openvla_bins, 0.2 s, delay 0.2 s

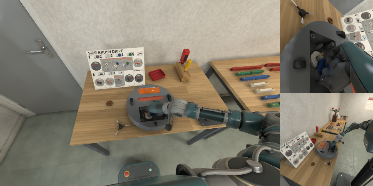R 88 132 705, 0 43 90, -92 -34 17, 3, tips 18 33 106, 18 59 108, 6 45 65, -10 42 58, -22 40 53. Base. Camera 1492, 0 -59 -81

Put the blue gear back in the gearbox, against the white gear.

128 130 131 128 128 128 2 128 128 128 128 128 128 128 128 128 128 128 128 128 128 128 128 128 128
